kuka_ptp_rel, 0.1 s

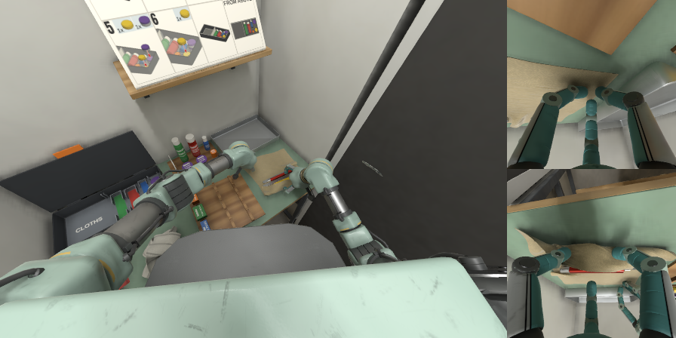R joints 11 19 -15 102 52 -95 -34, 500 -214 836, 42 17 -89, 9 97 23, 69, tips 0 -43 146, 37 21 146, -37 21 146. L joints 50 1 -72 52 48 -61 -24, 632 -35 819, 46 -17 -87, 16 98 -11, 14, tips 0 15 146, 13 -7 147, -13 -7 147. Torso joints 508. Base. Head -5 55. Camera 97 -8 1532, 57 -5 -82, -9 -100 0

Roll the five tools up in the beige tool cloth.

R: PTP_REL {A1 0.30, A2 -0.09, A3 -0.06, A4 -0.18, A5 0.06, A6 -0.15, A7 0.08}
R: GRIP(70.0)
L: GRIP(19.5)
